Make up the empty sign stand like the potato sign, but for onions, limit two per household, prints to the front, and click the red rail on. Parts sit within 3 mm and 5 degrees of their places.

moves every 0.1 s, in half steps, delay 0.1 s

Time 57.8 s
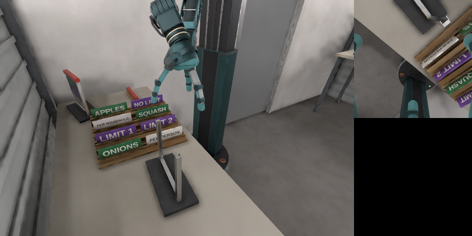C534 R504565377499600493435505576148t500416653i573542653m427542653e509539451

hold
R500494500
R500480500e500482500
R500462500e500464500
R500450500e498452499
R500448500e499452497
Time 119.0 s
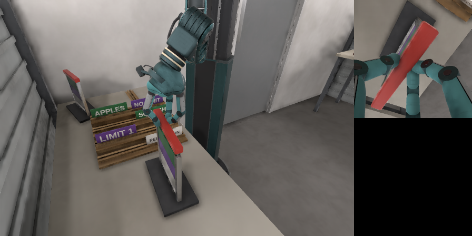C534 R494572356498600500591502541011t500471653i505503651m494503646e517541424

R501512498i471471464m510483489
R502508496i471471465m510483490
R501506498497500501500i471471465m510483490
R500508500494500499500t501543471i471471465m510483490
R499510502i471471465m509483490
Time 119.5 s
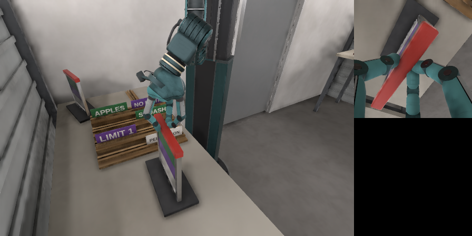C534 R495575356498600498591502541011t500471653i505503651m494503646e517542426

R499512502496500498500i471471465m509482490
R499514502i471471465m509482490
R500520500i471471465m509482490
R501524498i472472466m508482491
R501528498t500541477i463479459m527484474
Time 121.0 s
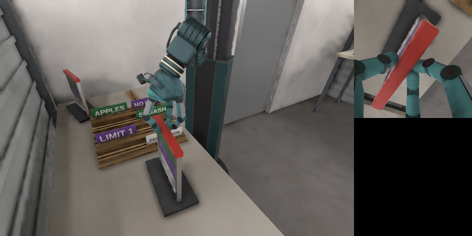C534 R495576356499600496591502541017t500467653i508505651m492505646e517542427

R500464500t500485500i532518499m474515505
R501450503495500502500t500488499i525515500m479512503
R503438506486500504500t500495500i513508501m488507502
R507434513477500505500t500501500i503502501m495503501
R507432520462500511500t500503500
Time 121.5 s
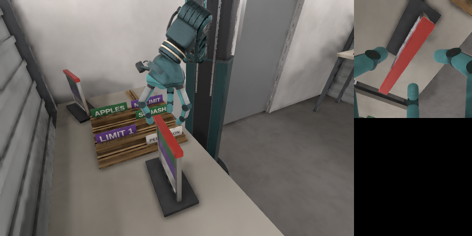C534 R495565356497599489591507540072t500451652i537522652m465520652e517542427

R507434529448502515500t500504500
R505438532444500515500t500504500
R506444531446498512500
R504456523459498509500t500502500
R502472513474498506500
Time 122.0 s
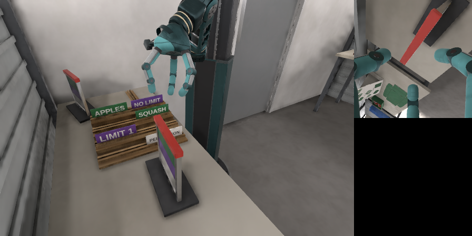C534 R496548362487584448589533531069t500457653i537521652m464521652e519547450

R500488504487500502500
hold
hold
hold
hold
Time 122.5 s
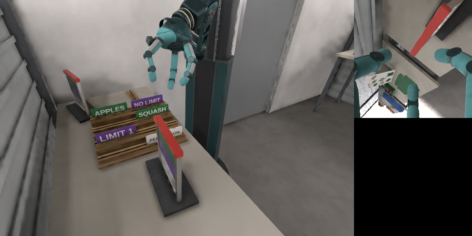C534 R496545363486580441588537529068t500457653i537521652m464521652e519547454

hold
hold
hold
hold
hold
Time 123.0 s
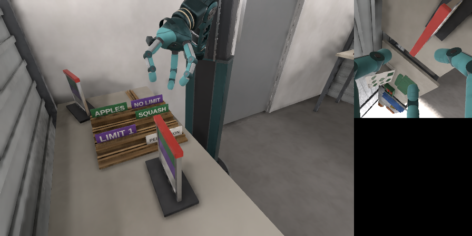C534 R496545363486580441588537529068t500457653i537521652m464521652e519547454

hold
hold
hold
hold
hold
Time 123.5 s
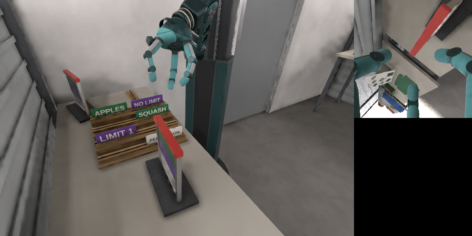C534 R496545363486580441588537529068t500457653i537521652m464521652e519547454

done
